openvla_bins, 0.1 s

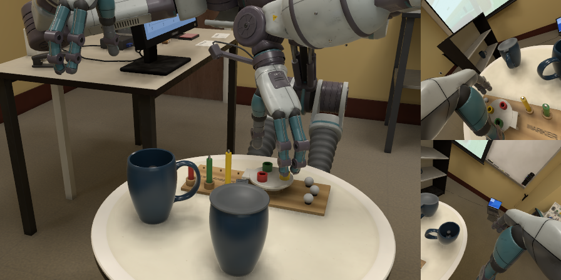R -219 -157 853, -1 92 39, -38 36 -85, 119, tips 21 -13 152, 30 130 154, 6 130 155. L 124 25 912, -1 92 40, -39 -37 84, 105, tips 22 5 153, 33 -120 155, 9 -121 154. Camera 474, 1 -92 -40

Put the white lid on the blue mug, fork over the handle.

128 128 128 128 128 128 255 128 128 128 128 128 128 128 128 128 129 130 129 128 127 128 225 128 128 128 128 128 128 128 128 128
